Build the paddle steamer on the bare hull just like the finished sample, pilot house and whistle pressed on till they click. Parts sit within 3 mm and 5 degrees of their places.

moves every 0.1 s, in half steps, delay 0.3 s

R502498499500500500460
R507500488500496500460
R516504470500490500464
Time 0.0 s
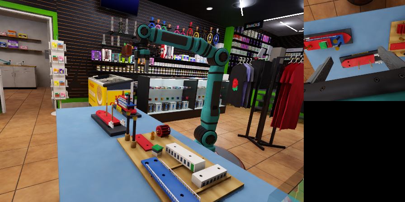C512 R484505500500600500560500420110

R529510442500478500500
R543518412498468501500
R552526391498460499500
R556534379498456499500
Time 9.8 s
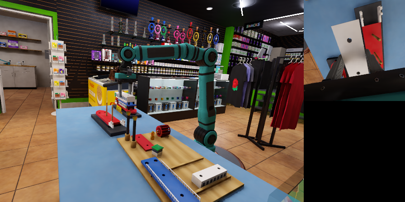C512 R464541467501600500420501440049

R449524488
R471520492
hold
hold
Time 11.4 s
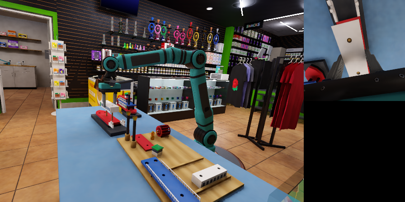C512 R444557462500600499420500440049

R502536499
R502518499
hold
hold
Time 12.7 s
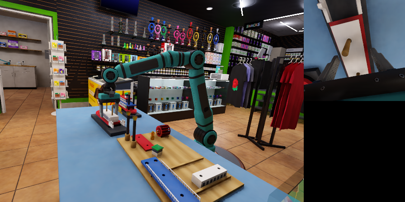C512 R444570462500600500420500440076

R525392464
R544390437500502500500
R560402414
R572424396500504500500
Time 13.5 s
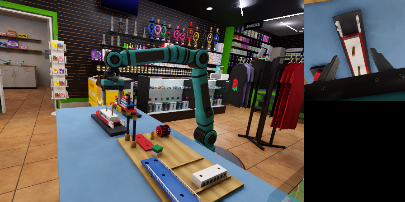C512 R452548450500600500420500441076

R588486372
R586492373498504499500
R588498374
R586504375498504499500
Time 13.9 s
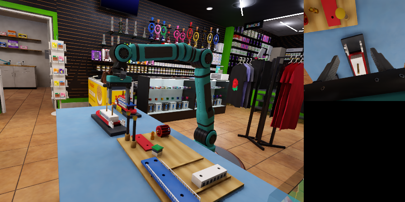C512 R465542430499600500419500442076

R586510375
R586514373500504500500
R586518375
R586522375499504498500
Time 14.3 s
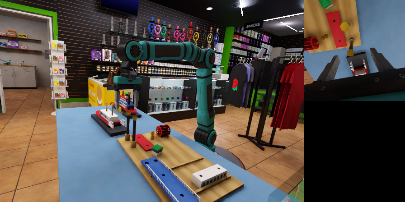C512 R479542410500600500417500444076

R584526375
R583532378498504499500
R583538378
R582544380498504501500
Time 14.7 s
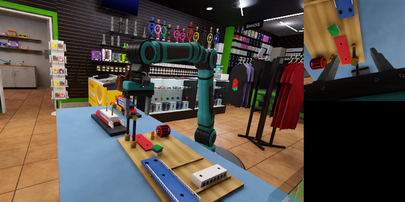C512 R492545390499600500416500445076

R580550383
R576560388
R572566396499502498500
R560572412
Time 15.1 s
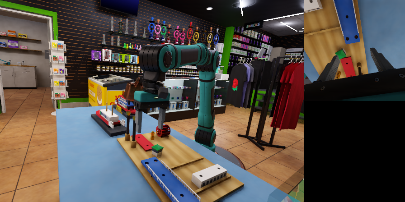C512 R507551368499600500415499447076

R549574432499502498500
R531568456
R519558474
R509538489
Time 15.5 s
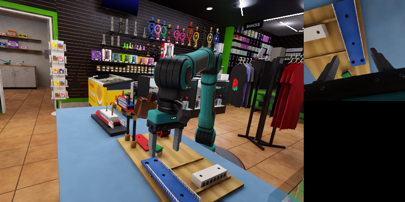C512 R517561353500600500415500448076

hold
hold
R501500502
hold
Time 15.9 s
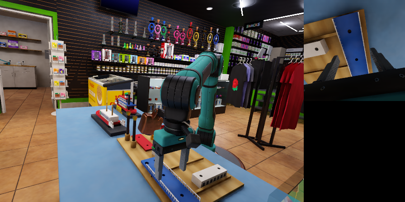C512 R521572347500600500414500448076

hold
hold
hold
R499496504
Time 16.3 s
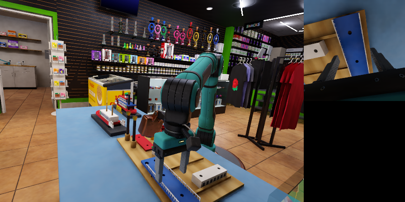C512 R521572346500600500414500448076

hold
hold
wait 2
R499512504
R499526504501502502500
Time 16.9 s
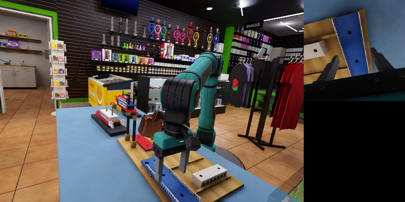C512 R521572347500600500414500448076

R499538504
R499536502
R499524504
hold
R501504504
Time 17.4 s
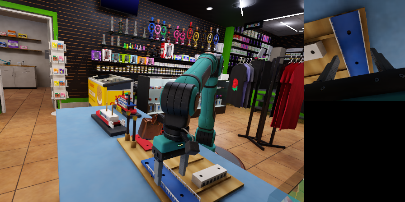C512 R521576347500600500414500449076

hold
R501498502
hold
R501496502500500500472
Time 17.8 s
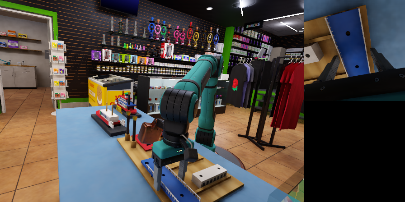C512 R521579347499600501414500449076

hold
hold
hold
R501484502
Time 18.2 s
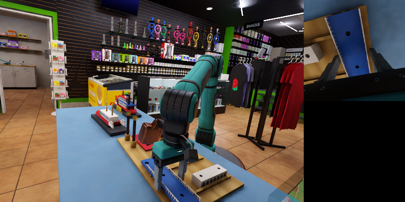C512 R521579347499600501414500449062

R499464502
R495432510
R489400520
R479378535
R469370551
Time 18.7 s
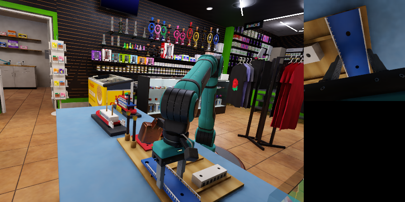C512 R521578347499600501414500449059

R457376567500498500500
R449388582
R440400595500496500500
R435414604
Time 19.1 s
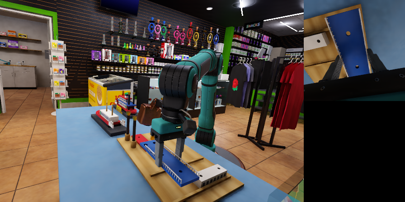C512 R518561351499600500414500449059

R428426611500496500500
R425438616
R424446618
R423454620500498500500
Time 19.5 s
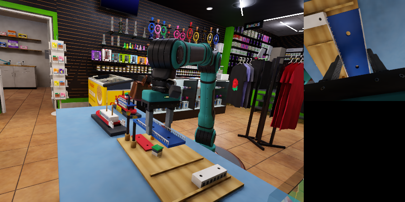C512 R509545365500600500415500448059

R421462623500496500500
R420468625
R420476625501496502500
R420480625
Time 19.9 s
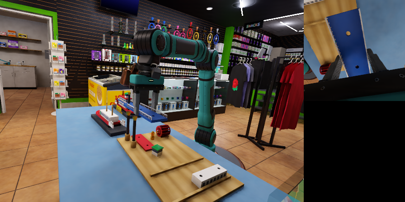C512 R497536383500600500415500447059

R420486625502496501500
R418492626
R418496626
R418500626501498502500
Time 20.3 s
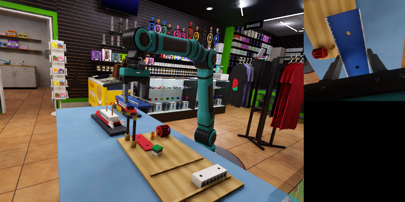C512 R484532402500600500417500445059

R420504625501496502500
R420510625
R420518625
R421524623502496501500
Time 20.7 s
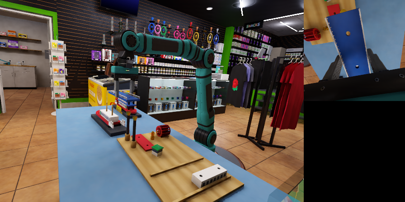C512 R471532422500600500418500443059

R423530620
R425536616
R431544606500498500500
R441550592500498500500
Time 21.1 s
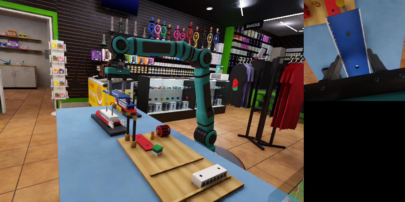C512 R458534441500600500419500442059

R458552569
R472552546
R484542525
R493526512
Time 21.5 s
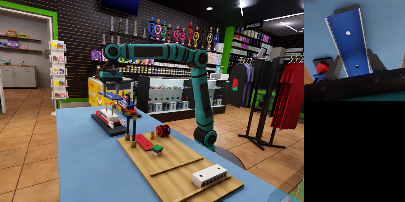C512 R447541459500600500420500440059

hold
R502500501
hold
hold
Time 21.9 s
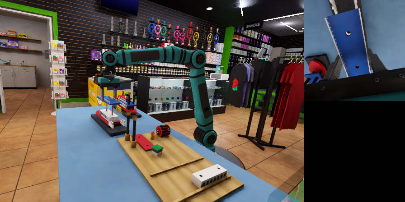C512 R443549465500600500420500440059

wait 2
R503498497
R505498496
hold
R504496499
hold
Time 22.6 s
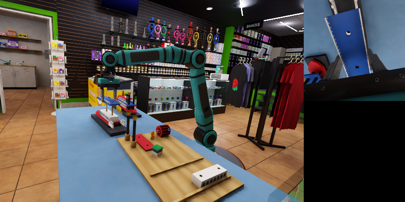C512 R443549465500600500420500440059

hold
R502504499
R502514499501498502500
R502520499
R502524499
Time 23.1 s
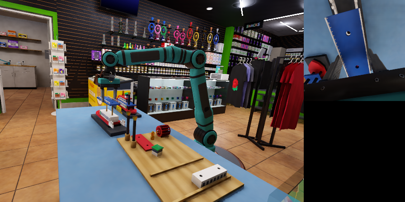C512 R443549465500600500420500440059

R502534499
R502546499
R502558499
R502560499
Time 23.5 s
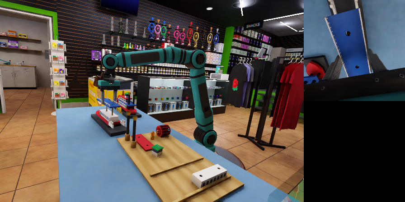C512 R443553464499600501420500440059

R502548499
R502532499
R502516499
hold
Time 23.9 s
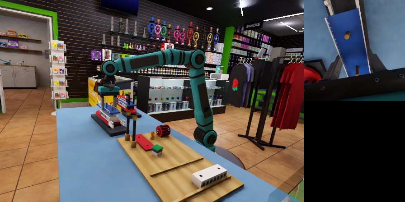C512 R443562464499600501420500440059

hold
hold
R502498499500500500512
hold
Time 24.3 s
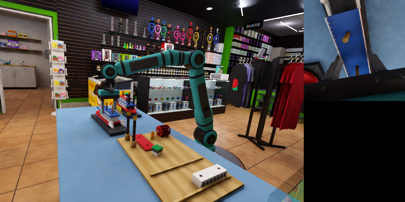C512 R443565464499600501420500440059

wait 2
R504494501
R504480501
R506462498
R514446483
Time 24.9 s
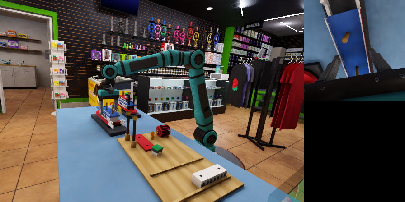C512 R443565464499600501420500440071

R525436466
R545434439
R561436416
R571440400
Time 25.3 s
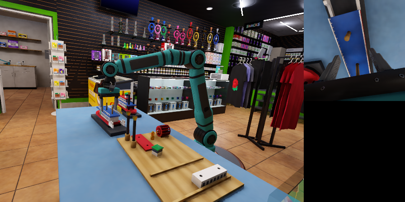C512 R443561464499600501420500440071

R577444394
R579450392
R581454391
R582460389
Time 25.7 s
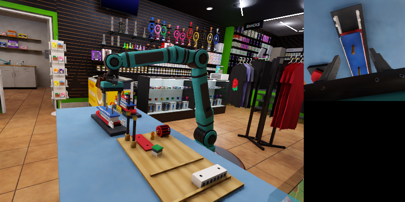C512 R451551453499600501420500440071

R581464387
R583468386
R581474387498500499500
R580480389
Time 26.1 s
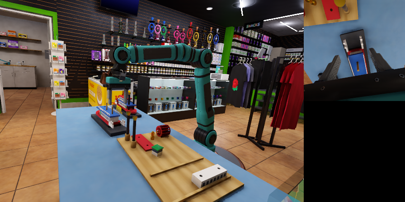C512 R463544435499600501420500440071

R577488394
R570498405
R561510418
R545522439
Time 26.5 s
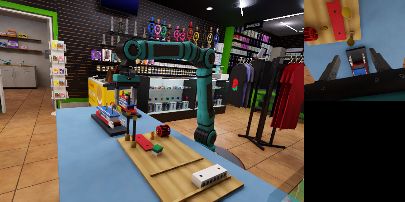C512 R476540417499600501420500440071

R532528459
R517522478
R510512491
hold
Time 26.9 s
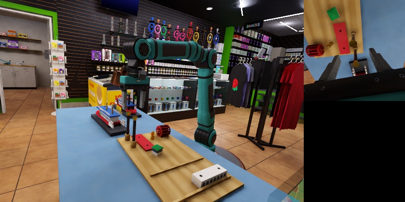C512 R486541403499600501420500440071

hold
hold
hold
hold
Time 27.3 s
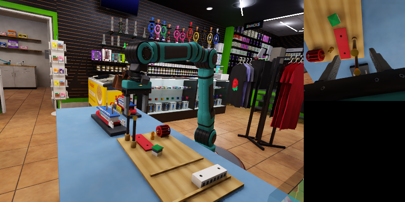C512 R488544400500600500420500440071

R499498504
hold
R499498504
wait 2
R501506502500494500466
R501520502500490500500
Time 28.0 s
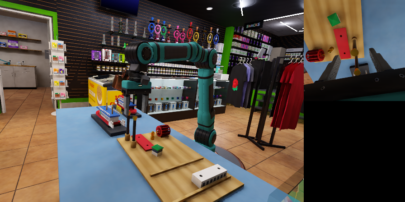C512 R488544400500600500420500440071

R501540502500490500500
R501554502
R501554502500496500500
R501544502
